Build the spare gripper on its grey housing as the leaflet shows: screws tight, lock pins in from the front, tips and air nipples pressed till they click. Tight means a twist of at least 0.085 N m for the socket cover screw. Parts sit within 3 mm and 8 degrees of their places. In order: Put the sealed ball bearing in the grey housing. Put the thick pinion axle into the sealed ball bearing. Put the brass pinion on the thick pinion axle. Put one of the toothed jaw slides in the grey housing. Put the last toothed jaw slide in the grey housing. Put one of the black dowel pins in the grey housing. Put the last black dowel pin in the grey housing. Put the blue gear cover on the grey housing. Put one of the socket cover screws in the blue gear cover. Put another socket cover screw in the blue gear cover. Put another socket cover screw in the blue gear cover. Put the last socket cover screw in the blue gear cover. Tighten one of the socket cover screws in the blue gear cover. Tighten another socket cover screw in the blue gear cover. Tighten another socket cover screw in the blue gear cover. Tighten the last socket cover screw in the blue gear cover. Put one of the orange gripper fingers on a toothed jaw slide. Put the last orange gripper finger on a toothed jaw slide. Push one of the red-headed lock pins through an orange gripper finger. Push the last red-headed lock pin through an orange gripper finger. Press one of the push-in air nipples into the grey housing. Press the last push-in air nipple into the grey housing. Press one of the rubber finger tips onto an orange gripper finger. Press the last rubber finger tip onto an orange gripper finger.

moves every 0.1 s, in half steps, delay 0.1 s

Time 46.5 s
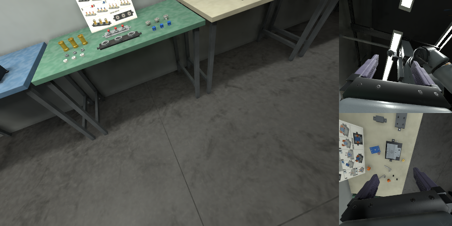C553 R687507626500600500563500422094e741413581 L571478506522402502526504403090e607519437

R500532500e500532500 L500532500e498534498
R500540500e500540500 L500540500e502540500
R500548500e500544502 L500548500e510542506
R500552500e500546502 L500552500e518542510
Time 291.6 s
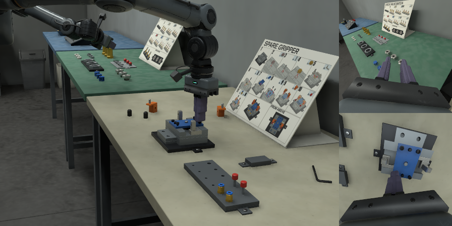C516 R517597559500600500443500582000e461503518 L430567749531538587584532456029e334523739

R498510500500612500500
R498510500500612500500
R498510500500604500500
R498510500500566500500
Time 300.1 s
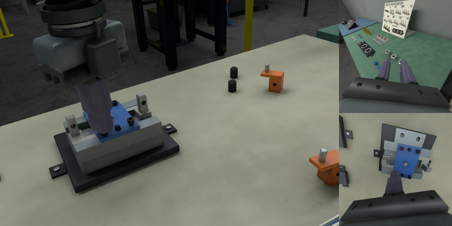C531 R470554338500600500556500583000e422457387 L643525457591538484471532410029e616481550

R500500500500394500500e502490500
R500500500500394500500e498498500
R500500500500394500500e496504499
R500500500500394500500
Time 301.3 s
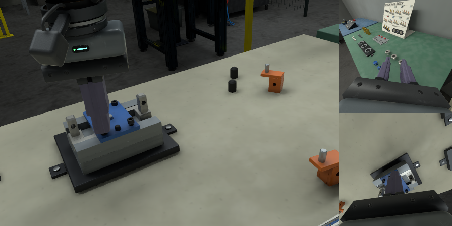C531 R471554338500600500403500475000e423455387 L643525457591538484471532410029e616481549

R502512500500484500500e492516499
R500510502500542500500
R500510502500586500500
R500510502500604500500e492520497
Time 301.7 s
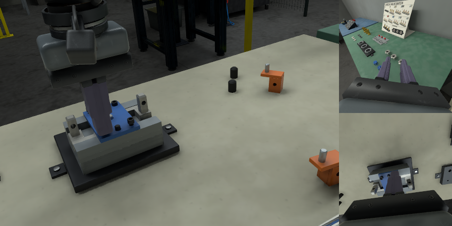C531 R471555338500600500408500462000e423457387 L643525457591538484471532410029e616481549

R500510502500608500500e498516500
R500510502500608500500
R500510502500608500500
R500510502500610500500e498516500
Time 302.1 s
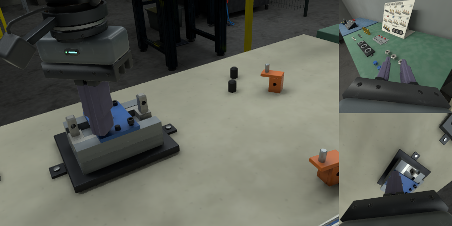C531 R471555338500600500408500538000e421460387 L643525457591538484471532410029e616481549

R500510502500608500500e500506500
R500510502500608500500e500500498
R500510502500608500500e500502498
R500510502500608500500e502502500
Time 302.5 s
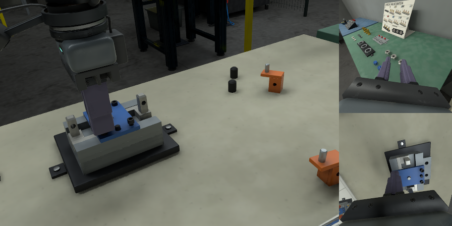C531 R470555338500600500464500593000e421462387 L643525457591538484471532410029e616481549

R500510502500608500500e500510500
R500510502500608500500e500508500
R500510502500610500500e500506498
R500510502500610500500e502502500
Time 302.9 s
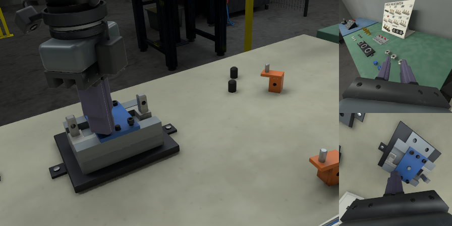C531 R470555338500600500542500591000e421462387 L643525457591538484471532410029e616481549

R500510502500608500500e502502500
R500510502500608500500e500504498
R500510502500608500500e500512500
R500510502500608500500e498518500
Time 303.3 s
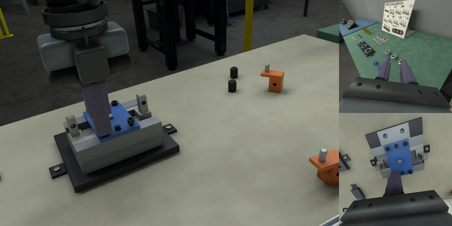C531 R470555338500600500595500532000e421462387 L643525457591538484471532410029e616481549

R500510502500600500500e498518502
R500510502500564500500e498518500
Re500510500
hold
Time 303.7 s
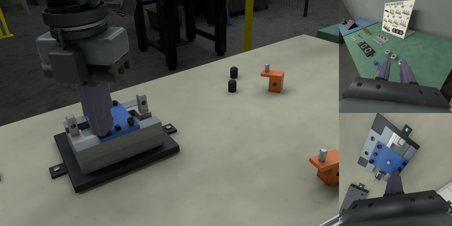C531 R470555338500600500595501468000e421465387 L643525457591538484471531410029e616481549

R500510502500502500500
hold
R500508502
R500502500
R500496500500494500500
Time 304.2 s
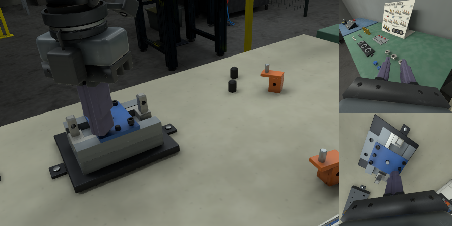C531 R470555338500600500594500466000e420465387 L643525457591538484471532410029e616481549

R500496500500456500500
R500496498500414500500
R500498498500394500500
R500500500500390500500e506476501
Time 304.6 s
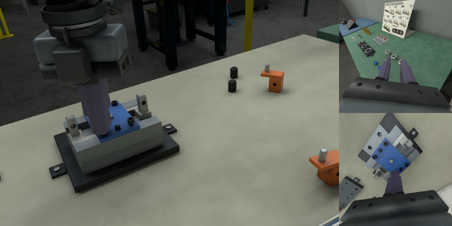C531 R470554338500600500600500498000e421463387 L643525457591538484471532410029e616481549

R500500500500392500500
R500500500500392500500
R500500502500390500500
R500500500500390500500e510474502
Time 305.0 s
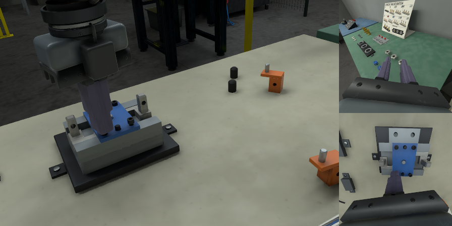C531 R470554338500600500569500572000e422459387 L643525457591538484471532410029e616481549

R500500500500392500500
R500498500500392500500e504490501
R500500500500392500500e498502500
R498502500500392500500
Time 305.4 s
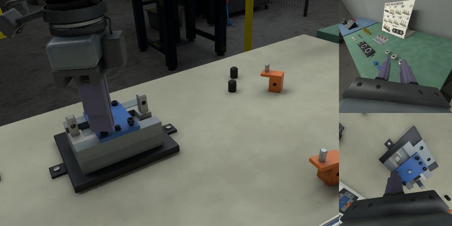C531 R471554338500600500493500600000e423455387 L643525457591538484471532410029e616481549

R500500500500390500500e500500500
R502500500500390500500
R498502500500392500500e500502500
R500500498500392500500e496508499
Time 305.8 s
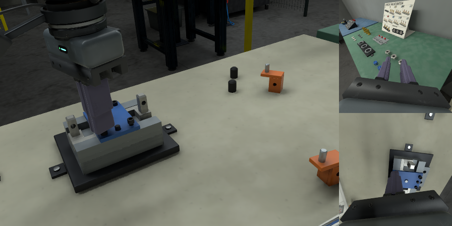C531 R470555338500600500422500562000e423454387 L643525457591538484471532410029e616481549

R498500500500392500500
R500500500500392500500e500498500
R502500500500390500500e498502500
R500502500500390500500
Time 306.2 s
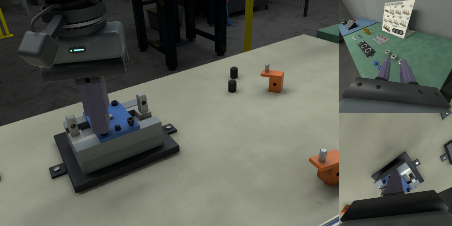C531 R470554338500600500401500485000e423455387 L643525457591538484471532410029e616481549

R500500500500390500500e500500500
R500498500500392500500
R498500500500392500500e498502500
R500500500500390500500e496506499
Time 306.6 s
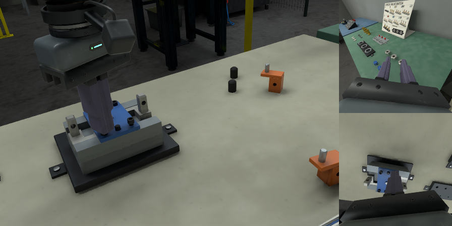C531 R470555338500600500444500417000e423454387 L643525457591538484471532410029e616481549

R500502500500390500500e498504500
R502500500500392500500e500500500
R500498500500392500500
R500500500500398500500
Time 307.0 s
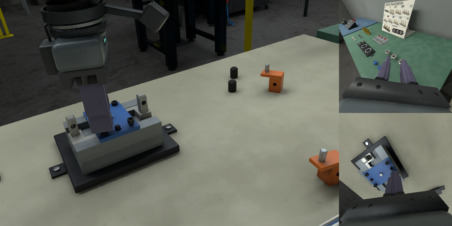C531 R470554338500600500524500403000e423455387 L643525457591538484471532410029e616481549

R500508500500436500500
R502514502500484500500
R500512502500540500500
R500510502500584500500
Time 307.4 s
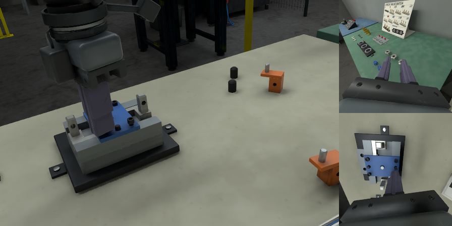C531 R470555338500600500566500425000e424453387 L643525457591538484471532410029e616481549

R500510502500602500500
R500510502500604500500
R500510502500606500500
R500510502500606498500e498518502
